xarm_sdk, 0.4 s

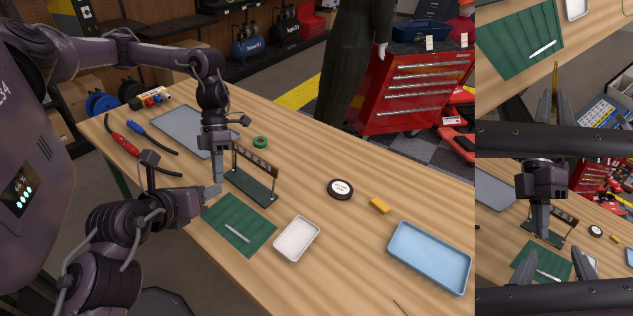R 359 70 1078, 60 62 -50, 80 -46 38, 50. L 398 150 1020, -7 -60 -80, 18 -80 58, 7. Camera 355 -288 1484, 15 73 -67, 98 -21 0
right.set_servo_cartesian([359.5, 69.7, 1077.9, 142.5, -51.0, 90.7])
right.set_gripper_position(386)
left.set_servo_cartesian([398.2, 150.4, 1020.4, 144.3, 9.5, 6.2])
left.set_gripper_position(54)

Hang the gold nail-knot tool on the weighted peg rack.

right.set_servo_cartesian([369.3, 82.4, 1073.0, 140.4, -48.8, 88.5])
right.set_gripper_position(189)
left.set_servo_cartesian([406.9, 147.1, 1035.7, 142.5, 23.1, 15.7])
left.set_gripper_position(34)
